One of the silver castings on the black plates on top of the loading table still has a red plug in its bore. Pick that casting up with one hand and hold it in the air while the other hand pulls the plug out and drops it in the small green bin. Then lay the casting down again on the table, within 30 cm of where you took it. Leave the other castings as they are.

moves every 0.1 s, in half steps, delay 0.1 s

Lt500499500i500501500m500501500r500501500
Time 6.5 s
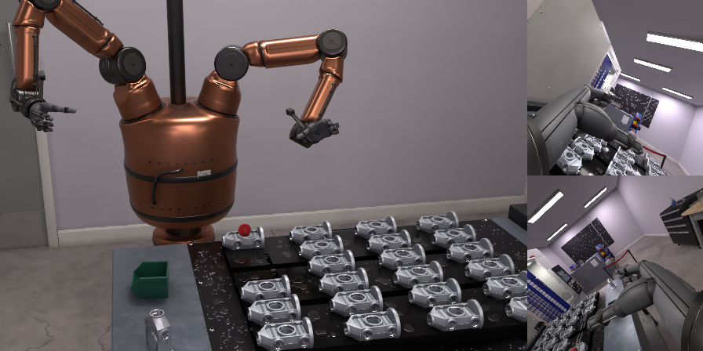C519 R370605671594506468467504406081t513490603i518589604m503590605r489590602e342535737 L535622698463494407415543531081t513510603i518411604m503411605r489410602e555577784

L496502497502502498500t500496501i500505501m500505500r500505500
L493504492505504497500i500507501
L488510481507506495500t500493501i500506501m500505500r500505500
L480518469514510493500i500504500m500505500r500505500
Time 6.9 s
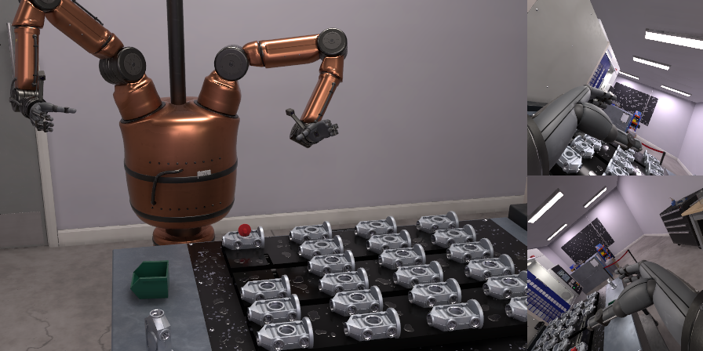C519 R370605671594506468467504406081t513490603i518589604m503590605r489590602e342535737 L534623697461497408416543533078t513507604i518417605m503415605r489415602e555576783

L472526457519516490500t500493501i500502500m500501500
L466532448523518486500t500483501i500509501m500505500
L463536443526520485500t500494501i500503501m500502500
L461534443526520485500t500487500i500508501m500505500
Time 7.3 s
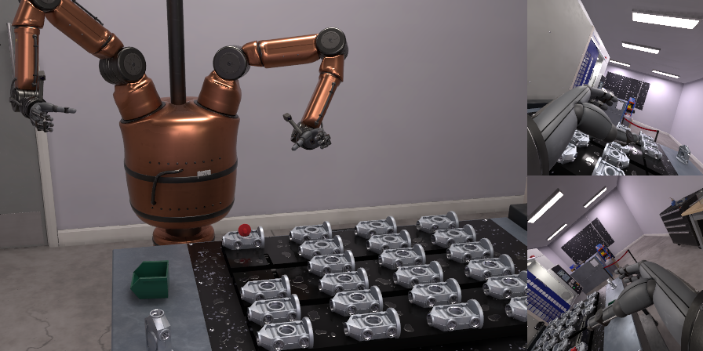C519 R370605671594506468467504406081t513490603i518589604m503590605r489590602e342535737 L526631686450516415426544552058t513493606i518424606m503420605r490419602e554574773

L461534443526520485500t500509499i500495499m500499500
L461534443528520485500m500499500
L461534443528522485500
L461534441526522485500
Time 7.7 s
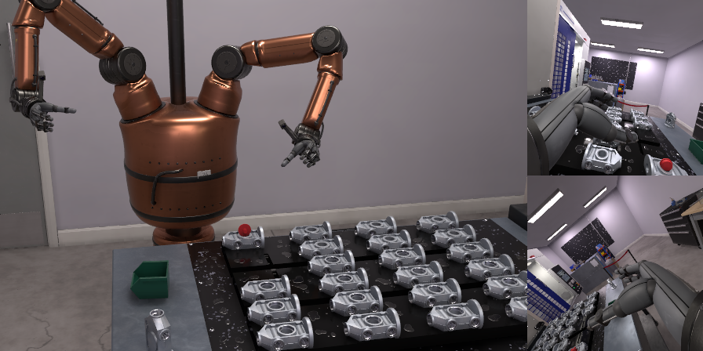C519 R370605671594506468467504406081t513490603i518589604m503590605r489590602e342535737 L517639674440537429441539570067t513500605i518420605m503420605r490419602e550572762

L459536440526520485500
L459536440526520483500
L459534440526520483500
L459534440526520485500
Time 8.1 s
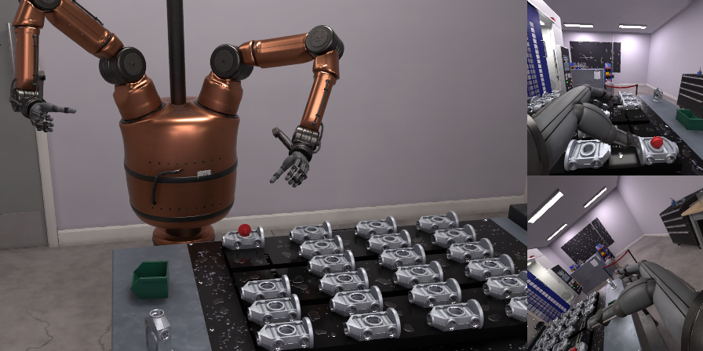C519 R370605671594506468467504406081t513490603i518589604m503590605r489590602e342535737 L508648662436556448457531585069t513502605i518420605m503420605r490419602e544571750

L459534442526520485500
L459534442526520485500
L462532447525518487500
L467528452521516488500
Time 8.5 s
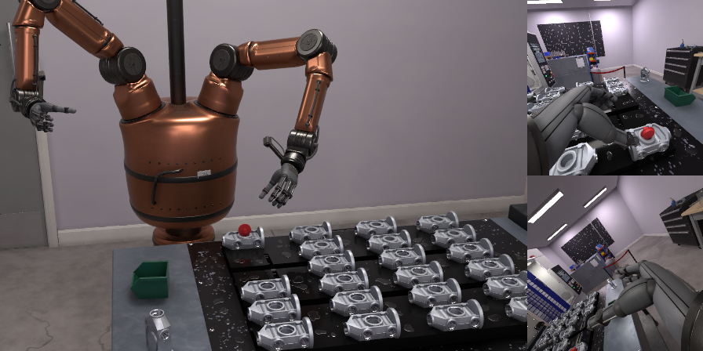C519 R370605671594506468467504406081t513490603i518589604m503590605r489590602e342535737 L500656650436571469473517595069t513502605i518420605m503420605r490419602e538574739

L475520464514512491500
L484514478509508494500
L492506488505504497500
L499500496502502498500
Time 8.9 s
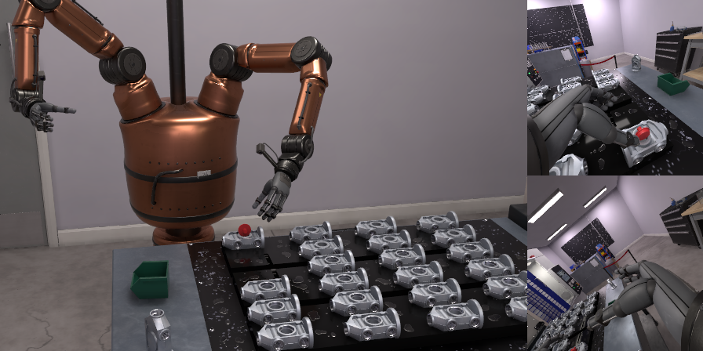C519 R370605671594506468467504406081t513490603i518589604m503590605r489590602e342535737 L496660645438576479481511598069t513502605i518420605m503420605r490419602e535577734

L500500500
hold
hold
hold
L498504502
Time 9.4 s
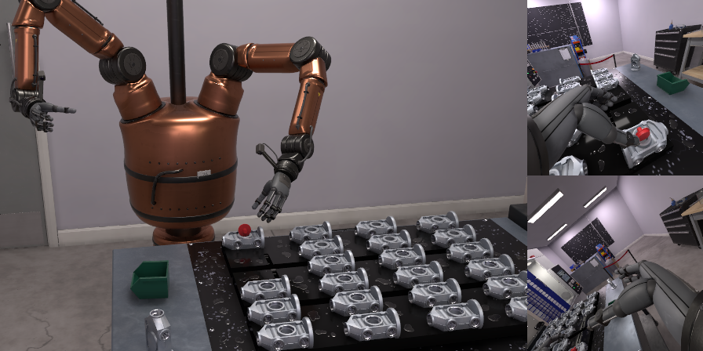C519 R370605671594506468467504406081t513490603i518589604m503590605r489590602e342535737 L496660645438576480481510598069t513502605i518420605m503420605r490419602e534577734

L495512503
L491524504
L485536503
L481546504500502500500
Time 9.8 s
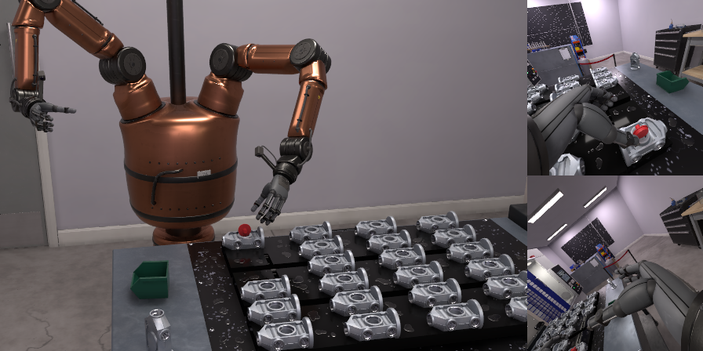C519 R370605671594506468467504406081t513490603i518589604m503590605r489590602e342535737 L494663645438576480481510598069t513502605i518420605m503420605r490419602e534581733

L479552504
L481552504500502500500
L483544503
L487532501
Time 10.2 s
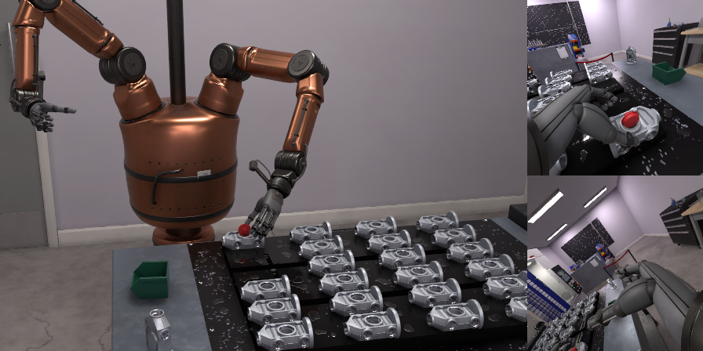C519 R370605671594506468467504406081t513490603i518589604m503590605r489590602e342535737 L490674646438576481483510598069t513502605i518420605m503420605r490419602e532589730

L490522500t500496500i500505500m500505500r500505500
L494516501
L496508499i500505500m500505500r500505500
Lt500497500i500505500m500505500r500505500
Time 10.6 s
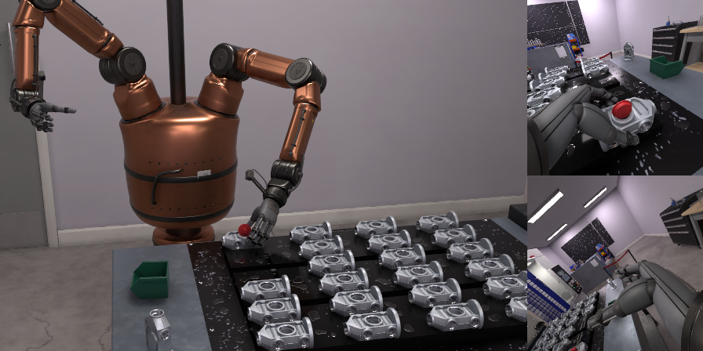C519 R370605671594506468467504406081t513490603i518589604m503590605r489590602e342535737 L488679646438576481483510598063t513499605i518423605m503423605r490422602e531592729

L500500500t500497500i500505500m500505500r500505500
Lt500497500i500505500m500505500r500505500
Lt500497500i500505500m500505500r500505500
Lt500497500i500505500m500505500r500505500
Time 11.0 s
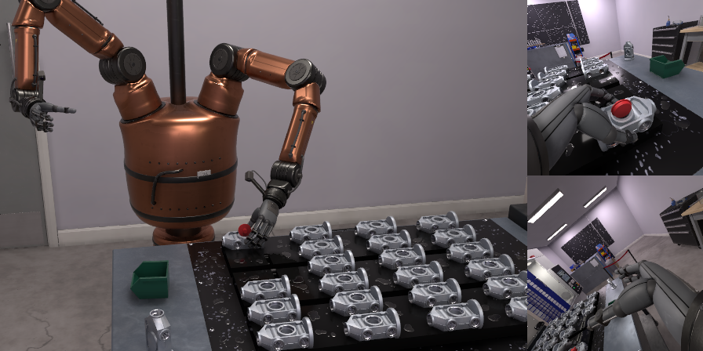C519 R370605671594506468467504406081t513490603i518589604m503590605r489590602e342535737 L488679646438576481483510598055t513496605i518429605m504428605r490428602e531592729

Lt500502500i501500500m500502500r499500500
Ri499500500m500494500r500499500 Lt500497500i500501500m500500499r500501500
Ri497500500m500472495r500483501 Lt500496500i500501500m500499500
Ri496500500m501453477r501456489 Lt500495500
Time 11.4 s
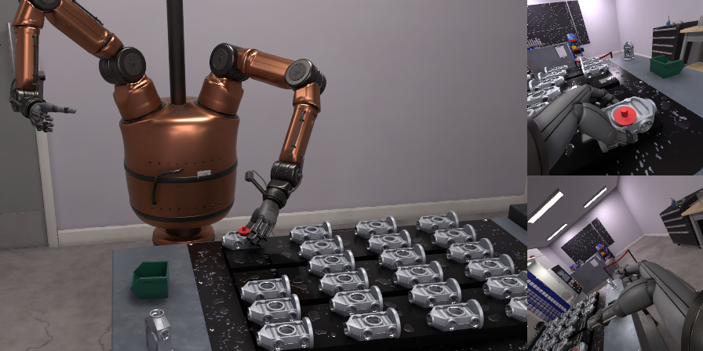C519 R370605671594506468467504406081t513490603i517589604m503586605r489589602e342535737 L488679646438576481483510598053t513496605i518430605m503431605r489430602e531592729

Ri496500500m502456463r502446464 Li500503500m500501500
Rm502474466r502463455 Lm500502500
Rr501486465
Rm500498493r501499484
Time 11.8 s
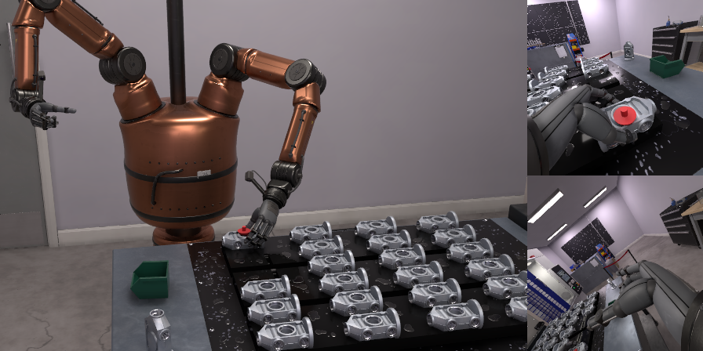C519 R370605671594506468467504406061t513490603i513588604m505538569r491534565e342535737 L488679646438576481483510598052t513495605i518430605m503430605r490430602e531592729

Rm500499495
R502498500t500505501i500495501m500500496r500500498 Lt500490500i500505500m500503500
R509502498500498502500t500512501i500488501 Lt501477498i499513499m500506499r500503500
R519504496499498504500t500513501i500488501 Lt502464493i499519497m500510498r500505500
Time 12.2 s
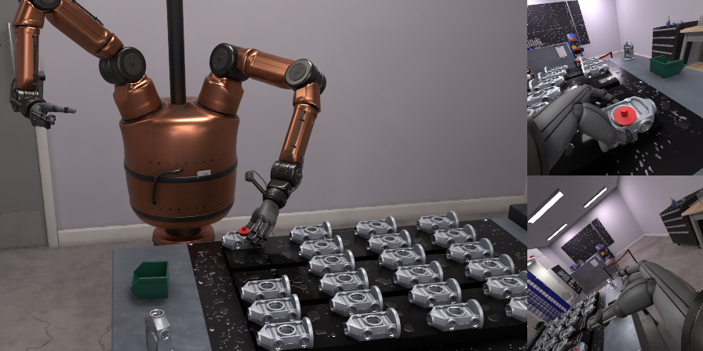C519 R370605671594506468467504406056t513492604i513584605m505536563r492534556e342535737 L488679646438576481483510598051t513495605i518431605m503431605r490430602e531592729

R539510492500496508500t500513500i500492499
R558516486502492511500t500511500i500492499 Lt502465492i499520496m500511498r500505499
R578522480501490515500t500502500i500501500 Lr500505499
R593526475500488518500t500511500i500490500m500500499r500500499
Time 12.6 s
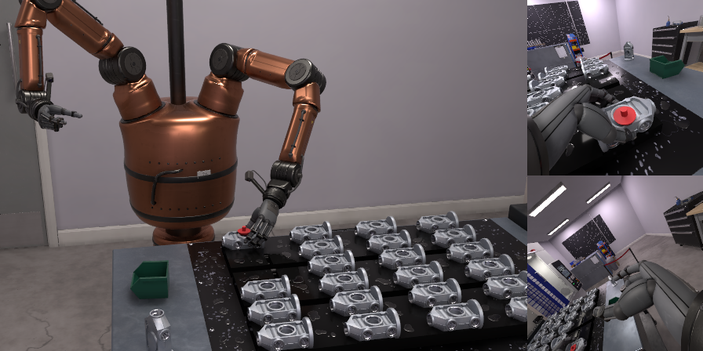C519 R380608668595512472472502404034t513507604i513571605m505537562r491534556e345535733 L488679646438576481483511598049t513493605i518432605m503432605r490431602e531592729

R602528472502486521500t500504500i500495500m501500500 L500498500m501511497r500505500
R604528473502486521500t500503500i500497500m500500501 L500494500
R605528475500486520500t500505499i500495499m500500501 L500488500
R605528475500486520500t501517497i501483497m500500498r500500498 L500478500
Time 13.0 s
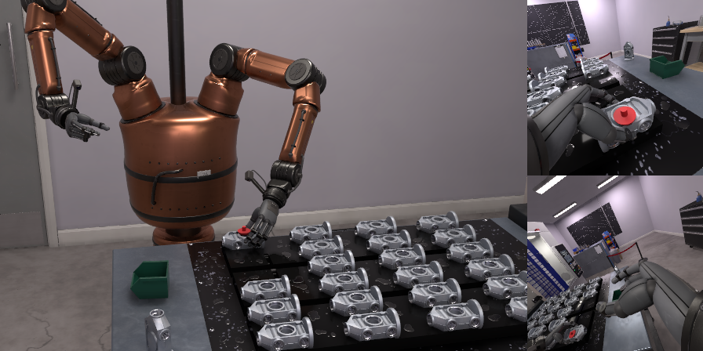C519 R398614664595525481480499402027t513512605i513566606m506537562r491534555e349537727 L488679646438576481483510598049t513493605i517432605m503432605r490432602e531592729

R605528475502486521500t500504499i500494499m500500499r501500500 L498468500
R605528475501488523500t500496501i500505501r500500501 L500458500
R606528473501488523500m500500501 L500448502
R603528475502486521500 L502440502
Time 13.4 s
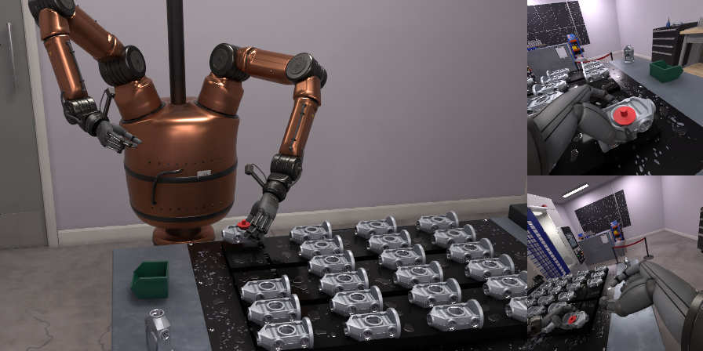C519 R424622657591541492492497400020t513517604i513562605m505537562r492534555e361541714 L488672646438576481482510598049t513493605i517432605m503432605r490432602e532584730

R605526475500486520500t500497500 L500436500
R607528476500486520500 L498434500
R605528475502488521500 L500442502
R605528475500488520500 L500452502
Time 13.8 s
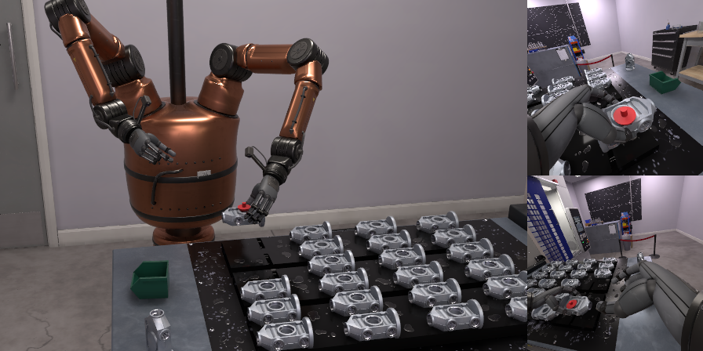C519 R446629652584555502503497400026t513513605i513566606m505537562r491534556e376545705 L488659646438576481483510598049t513493605i517432605m503432605r490432602e532574733

R601526474500488520500e587520473 L500468502
R599526476500486518500e586522479 L500480500
R586522481501488516500e575524485 L500490500
R568518486501492515500e557522490 L500494502
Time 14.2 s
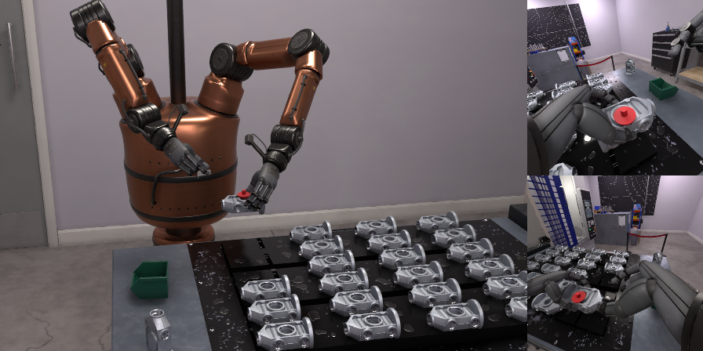C519 R465635647576565509513499401026t513512605i513566606m505537562r491534556e389549701 L488653646438576481483510598049t513493605i517432605m503432605r490432602e533571734

R545510489500496510500e538516494 Lt501465491i501520496r499505499
R526504493499498504500e525510497
R511502498500498502500
R502500500
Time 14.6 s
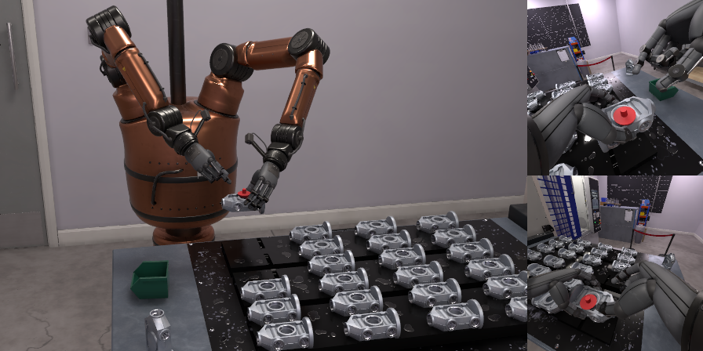C519 R476638644570571512517500401026t513512605i513566606m505537562r491534556e399553700 L488653646438576481483510598049t513493605i518432605m503432605r489432602e533571734

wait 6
R500498502
hold
hold
R504502503t500506500i500494500
R509506506
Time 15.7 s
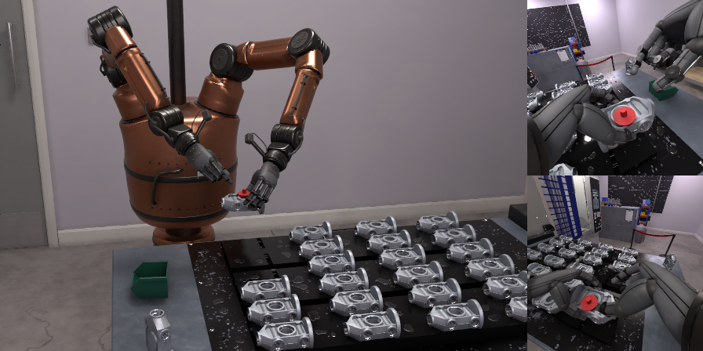C519 R476638644569571513517500402026t513512605i513566606m505537562r491534556e399553700 L488653646438576481483510598049t512493605i519432605m503432605r489432602e533571734

R518514510498500500500i500494500
R526520514t500505500i500494500 L500496502
R530524514t500504500
R528526512t500501500i500497499
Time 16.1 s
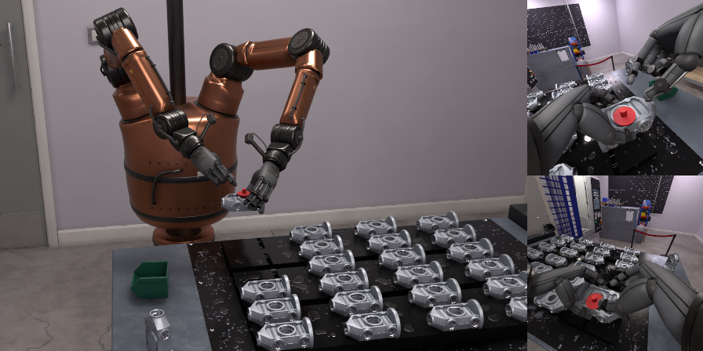C519 R480641646570571512518500402017t513518605i513560606m505537562r491534556e403554700 L488653646438576481483510598049t512493605i519432605m503432605r489432602e533571734

R523522509t500506499i500493498m500500498r500500498
R515518507t500502500i499500500m499500500r501500500
R509510504r500500501
R505506503m500500501r500500501
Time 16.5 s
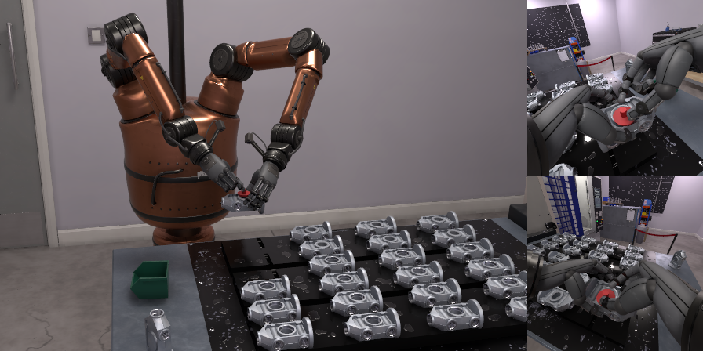C519 R485646648570571512517500402010t513523604i513555605m505537561r492534555e410558699 L488653646438576481483510598049t512493605i519432605m503432605r489432602e533571734

Ri500501500
hold
Rt500505500i501494500
hold
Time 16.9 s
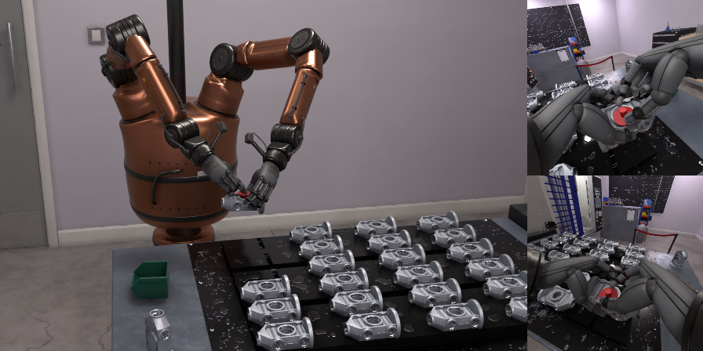C519 R486647648570571512517500402011t513523605i513556606m505537562r492534556e410558699 L488653646438576481483510598049t512493605i519432605m503432605r489432602e533571734

Rt500505500
Rt500505500i501494500
Rt499505500i500494500
Rt499505500i500494500
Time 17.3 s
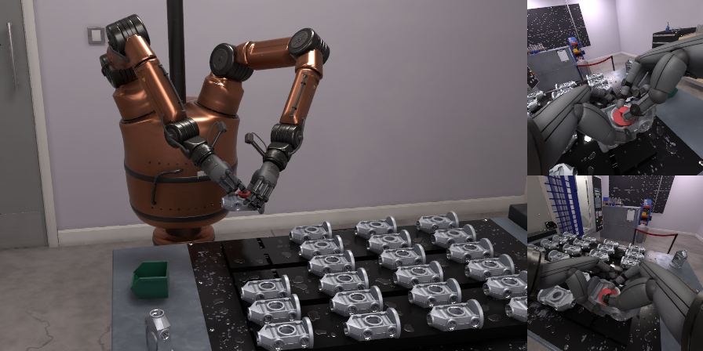C519 R486647648570571512517500402002t513529605i514549606m505537562r492534556e410558699 L488653646438576481483510598049t512493605i519432605m503432605r489432602e533571734

Rt500502499i500496499 Lt503465492i499520496r500504500
Rt501506498i501493497m500500498r500500498
Rm500500497
Rt501509498i501492498r500500497
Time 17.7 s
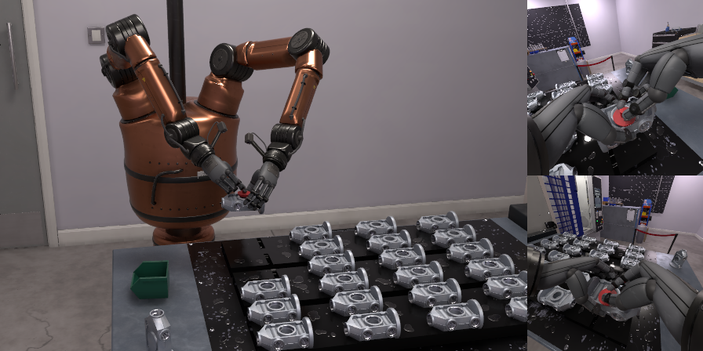C519 R486647648570571512517500402001t513529605i513547606m505537561r492534554e410558699 L488653646438576481483510598049t513493605i518432605m503432605r489432602e533571734

Rm500500497
Rm500500497r500500498
hold
Rt500507498m500500498r500500498
R500496502t500506498i501493498r500501498
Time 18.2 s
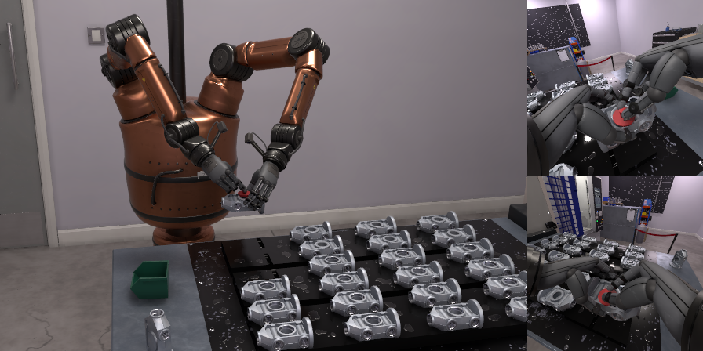C519 R486647648570571512517500402000t513529605i513547606m505537557r492534552e410558699 L488653646438576481483510598049t513493605i518432605m503432605r489432602e533571734

R500492500
R494486499m500500501
R486480497t501507498
R471478492
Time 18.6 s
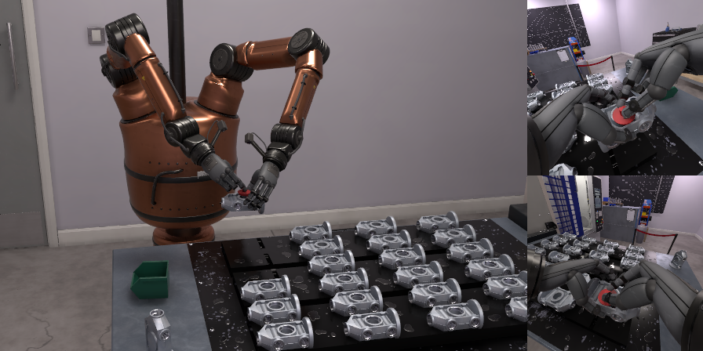C519 R485645648570571512517500402000t512529605i513547606m505537556r492535550e408556700 L488653646438576481483510598049t513493605i518432605m503432605r489432602e533571734

R456480485
R440486473500504500500
R430494463500510500500
R430508455500518498500
